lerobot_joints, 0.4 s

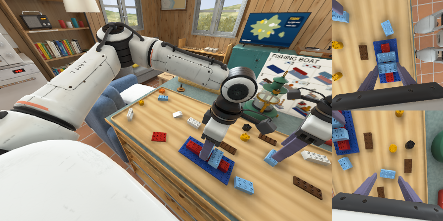R joints 109 26 -112 77 -70 81 -26, 545 -159 70, 0 1 -100, 95 -32 0, 78. L joints 109 23 -104 106 105 -80 -12, 400 55 61, 0 0 -100, -100 3 0, 63. Torso joints 274. Base. Camera 138 50 432, 61 45 -65, 59 -80 0
{"right_j1.pos": 109.4, "right_j2.pos": 26.0, "right_j3.pos": -112.5, "right_j4.pos": 76.6, "right_j5.pos": -69.6, "right_j6.pos": 81.0, "right_j7.pos": -25.9, "right_grip.pos": 61, "left_j1.pos": 108.8, "left_j2.pos": 22.7, "left_j3.pos": -103.6, "left_j4.pos": 106.2, "left_j5.pos": 104.9, "left_j6.pos": -79.7, "left_j7.pos": -11.7, "left_grip.pos": 49, "t1.pos": 274.3, "forward.pos": 0.0, "left.pos": 0.0, "turn_left.pos": 0.0}

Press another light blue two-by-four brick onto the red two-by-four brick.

{"right_j1.pos": 108.6, "right_j2.pos": 26.0, "right_j3.pos": -112.7, "right_j4.pos": 76.8, "right_j5.pos": -70.1, "right_j6.pos": 80.2, "right_j7.pos": -25.8, "right_grip.pos": 61, "left_j1.pos": 108.3, "left_j2.pos": 22.5, "left_j3.pos": -103.8, "left_j4.pos": 106.1, "left_j5.pos": 104.4, "left_j6.pos": -79.3, "left_j7.pos": -11.5, "left_grip.pos": 37, "t1.pos": 274.3, "forward.pos": -0.2, "left.pos": 0.0, "turn_left.pos": 0.0}
